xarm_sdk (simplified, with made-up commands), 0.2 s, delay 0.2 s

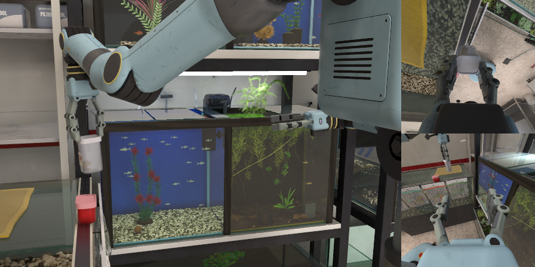R 607 -31 166, 22 97 -12, 97 -22 -4, 78. L 558 506 168, -1 -6 -100, 32 -95 5, 48. Camera -473 493 351, 95 -26 -18, -26 -97 0
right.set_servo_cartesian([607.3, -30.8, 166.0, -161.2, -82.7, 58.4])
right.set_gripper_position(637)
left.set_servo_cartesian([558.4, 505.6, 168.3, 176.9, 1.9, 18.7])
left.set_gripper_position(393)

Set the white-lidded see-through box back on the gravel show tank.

right.set_servo_cartesian([607.1, -30.6, 166.1, -161.3, -82.7, 58.5])
left.set_servo_cartesian([519.8, 576.4, 143.7, 179.9, 0.7, 22.5])
left.set_gripper_position(304)
